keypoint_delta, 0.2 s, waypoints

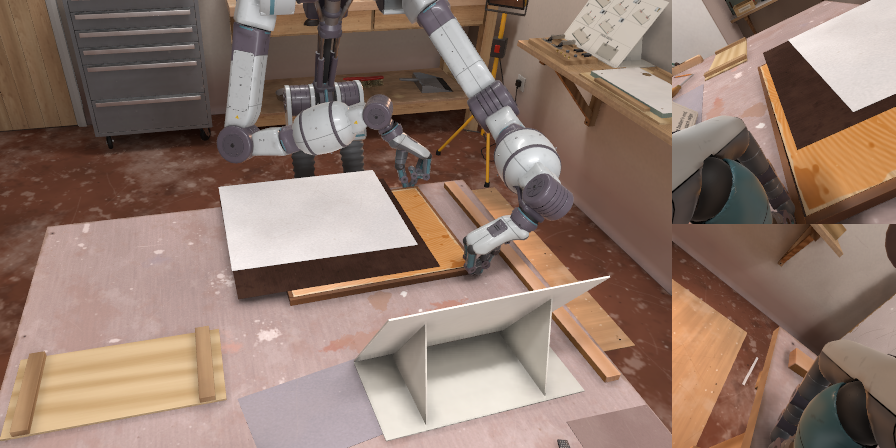R 244 897 1492, -1 97 -23, 100 2 3, 0, tips 23 44 154, 27 60 154, 9 54 93. L 359 893 1089, -4 99 13, 94 -1 34, 0, tips 19 -51 151, 25 -63 154, 8 -55 83. Base. Camera 1678, 1 57 82, 100 -2 0

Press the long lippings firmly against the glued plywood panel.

R501502493500500497500500496t498505500i499506502m500500500 L498503505503500503495500501t505475490i506527487m500499497 B500500500
